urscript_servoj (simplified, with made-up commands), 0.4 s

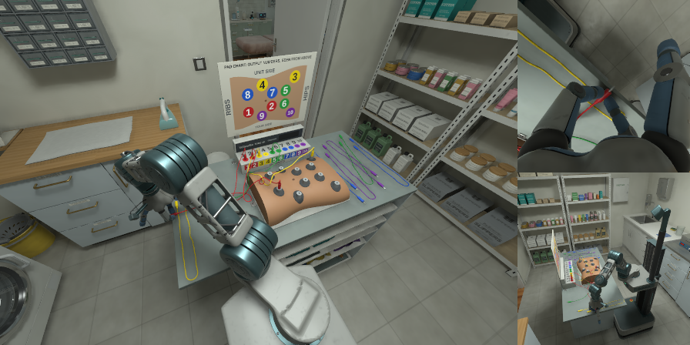R joints -28 -10 31 97 8 56 33, 535 302 910, 0 -10 -99, 100 -2 0, 6, tips 0 -12 157, 111 0 148, 0 13 157, -111 0 148. Torso joints 596. Base. Camera 14 133 1570, 65 -27 -71, -38 -93 0
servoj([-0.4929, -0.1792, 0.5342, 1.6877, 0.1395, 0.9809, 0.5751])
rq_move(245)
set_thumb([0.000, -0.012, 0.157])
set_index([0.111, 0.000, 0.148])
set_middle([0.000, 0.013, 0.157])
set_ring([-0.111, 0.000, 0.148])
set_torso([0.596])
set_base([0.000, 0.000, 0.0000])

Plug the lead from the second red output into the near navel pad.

servoj([-0.5151, -0.1815, 0.5930, 1.6470, 0.1392, 0.9643, 0.5967])
rq_move(255)
set_thumb([0.000, -0.010, 0.156])
set_middle([0.000, 0.010, 0.155])
set_ring([-0.112, 0.000, 0.148])
set_base([0.000, 0.000, -0.0005])
